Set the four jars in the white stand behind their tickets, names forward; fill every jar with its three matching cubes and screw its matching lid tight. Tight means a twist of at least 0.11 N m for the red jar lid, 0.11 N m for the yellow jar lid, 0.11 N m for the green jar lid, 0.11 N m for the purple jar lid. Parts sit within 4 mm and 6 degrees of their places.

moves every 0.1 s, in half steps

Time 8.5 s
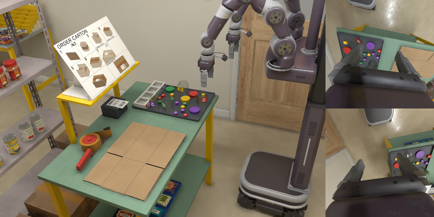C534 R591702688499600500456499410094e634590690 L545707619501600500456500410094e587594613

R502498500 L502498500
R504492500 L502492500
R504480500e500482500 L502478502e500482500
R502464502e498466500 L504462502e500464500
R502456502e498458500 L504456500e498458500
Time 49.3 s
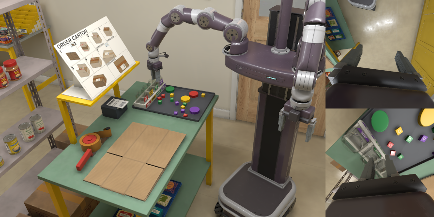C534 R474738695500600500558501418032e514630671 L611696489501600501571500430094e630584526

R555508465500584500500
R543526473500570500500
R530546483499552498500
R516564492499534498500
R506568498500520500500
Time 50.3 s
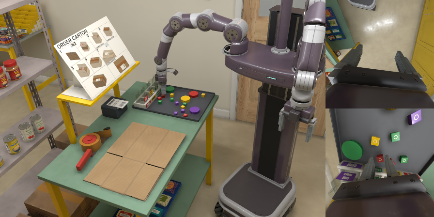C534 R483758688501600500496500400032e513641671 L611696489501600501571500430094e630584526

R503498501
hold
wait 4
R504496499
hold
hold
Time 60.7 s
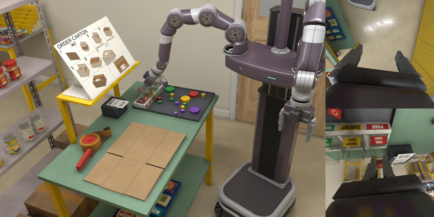C534 R451739667441579515476500403020e509629652 L611696489501600501571500430094e630584526

hold
hold
hold
R504496500
R506496498501500502510
R506498498501500502509
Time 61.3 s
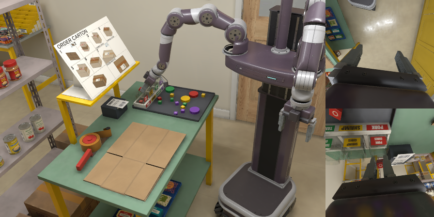C534 R451739667440579515476500403021e510629652 L611696489501600501571500430094e630584526

hold
hold
R504494500500500500503
R513486500502498499500
R521478499506492498500
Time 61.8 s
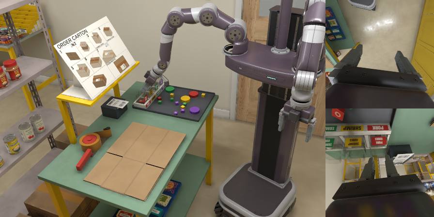C534 R452738667440579515476501403032e510628651 L611696489501600501571500430094e630584526

R520480501518478496500
R517490506528464494500
R517496511537454491500
R517498513543448489500
R518498515541444485500
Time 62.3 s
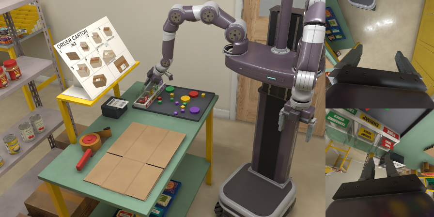C534 R457736669441579516518533407032e512625653 L611696488501600501571500430094e630584526

R520500514540444481500
R522500513535444474500
R524500513529448470500
R523500511516466468500
R521500509502484471500
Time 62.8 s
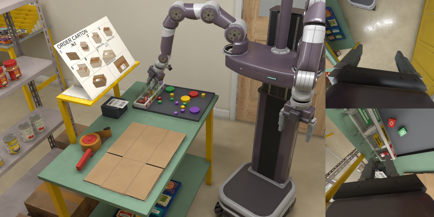C534 R463736672456589514563541434032e513621655 L611696489501600501571500430094e630584526

R520502508497492474500
R519500512497494474500e488492513 Le501500502
R522502513496492472500
R528514513495476463500
R532524512494458460500
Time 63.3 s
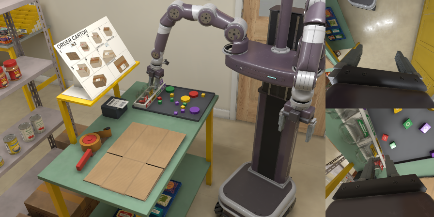C534 R469739675483598505582517445032e511622659 L611696489501600501571500430094e630584526

R527530509496444467500
R522536509498434477500
R518542508499426485500
R516544509499420492500
R518544508499418496500
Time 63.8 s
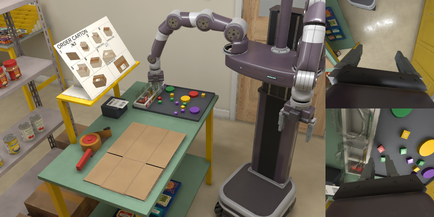C534 R473749677500600500600500502032e509634662 L611696489501600501571500430094e630584526

R515542507500424500500
R511532507501440502500
R508520505501460502500
R505508502501480502500
hold
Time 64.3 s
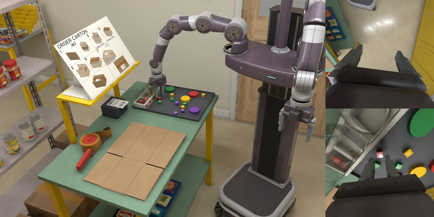C534 R475758679500600500587500549032e509642664 L611696489501600501571500430094e630584526

hold
hold
hold
R504514500500506500500
R506530500500512500500
R504532499
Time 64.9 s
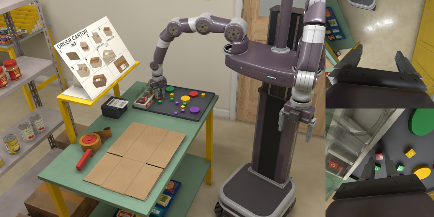C534 R476762678500600500590500544032e509645664 L611696489501600501571500430094e630584526

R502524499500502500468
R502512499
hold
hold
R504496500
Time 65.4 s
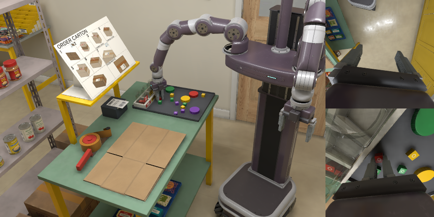C534 R476765678500600500590500544020e509649664 L611696489501600501571500430094e630584526

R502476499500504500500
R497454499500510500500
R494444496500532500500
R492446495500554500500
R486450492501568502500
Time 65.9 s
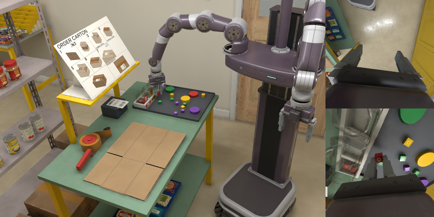C534 R474754678500600500598500522021e509639663 L611696489501600501571500430094e630584526

R482456492501576504500
R480458492501576508500
R480458492500576513500
R482458492500574517500
R481458494500568523500
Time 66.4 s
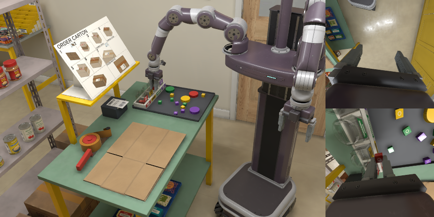C534 R468742675488599504583512446020e509628660 L611696489501600501571500430094e630584526

R479460495502550529500
R476464492504528533500
R471476491507514536500e517486483 Le499500498
R467486491508508540500
R467490486505508543500
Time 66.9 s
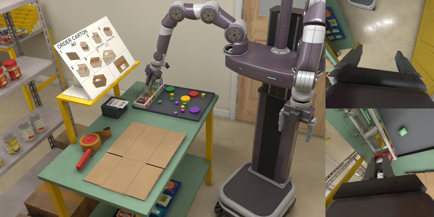C534 R459735673458590514561539431020e513622656 L611696488501600501571500430094e630584526

R467492486492528541500
R469494486475548537500
R474496488464558530500
R477496489457560522500
R478498487455560517500
